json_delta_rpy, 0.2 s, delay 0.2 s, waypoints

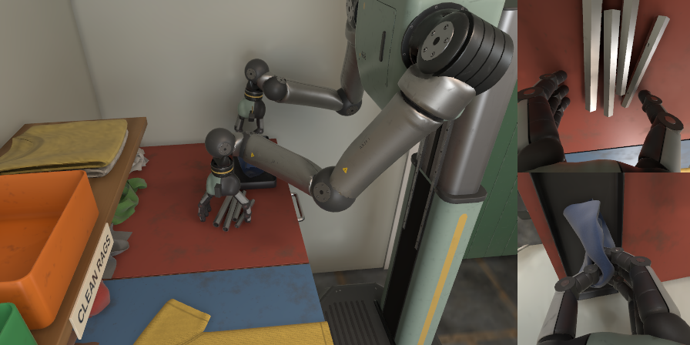R 411 -326 905, 16 0 -99, 99 0 16, 0, tips 0 -4 143, 23 0 144, 0 13 148, -23 3 144. L 491 -27 821, 1 0 -100, -95 30 -1, 107, tips 0 63 145, 23 -61 147, 0 -61 147, -23 -62 147. Base. Camera 444 830 1511, -5 -84 -54, -100 7 -3

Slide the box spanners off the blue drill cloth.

{"right": {"position": {"x": 0.0, "y": 0.4, "z": -0.1}, "thumb": {"thumb_x": 0.0, "thumb_y": 11.4, "thumb_z": -6.1}, "index": {"index_x": 0.0, "index_y": -0.4, "index_z": -0.5}, "middle": {"middle_x": 0.0, "middle_y": -13.4, "middle_z": -5.6}, "ring": {"ring_x": 0.0, "ring_y": -2.7, "ring_z": -0.8}}, "left": {"position": {"x": -4.7, "y": -9.7, "z": 0.0}, "thumb": {"thumb_x": 0.0, "thumb_y": 0.4, "thumb_z": 0.1}, "index": {"index_x": 0.0, "index_y": 0.1, "index_z": 0.0}, "middle": {"middle_x": 0.0, "middle_y": 1.2, "middle_z": 0.3}, "ring": {"ring_x": 0.0, "ring_y": -0.3, "ring_z": 0.0}}, "base": {"forward": -0.6, "left": 0.0, "turn_left": 0.0}}
